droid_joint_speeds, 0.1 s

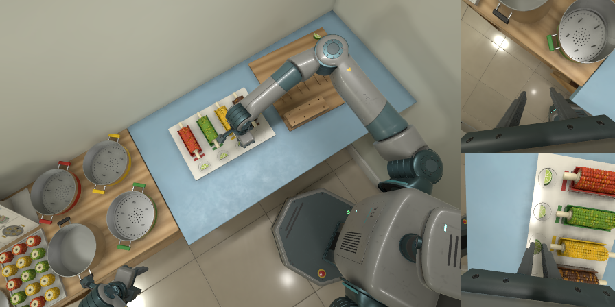R joints 103 30 -105 99 -80 80 8, 617 -134 75, 0 0 -100, 85 -52 0, 19. L joints 88 53 -71 71 -98 106 30, 680 502 140, 0 0 -100, 24 -97 0, 62. Torso joints 616. Base. Camera 443 135 1086, 18 -19 -96, -88 -48 -7

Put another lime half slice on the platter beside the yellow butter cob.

[-0.13, -0.01, -0.05, 0.00, -0.13, -0.11, 0.02, 0.87, 0.00, 0.00, 0.00, 0.00, 0.00, 0.00, 0.00, 0.51, 0.000, 0.000, 0.000, 0.00]
